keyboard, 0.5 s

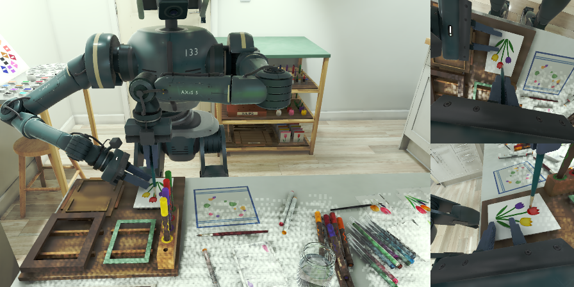R -208 562 802, 83 56 4, 4 0 -100, 30. L -168 457 735, -1 100 0, 100 1 5, 7. Base. Camera 601, 0 48 88, 100 0 0

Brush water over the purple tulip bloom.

L> a6 w1 x6
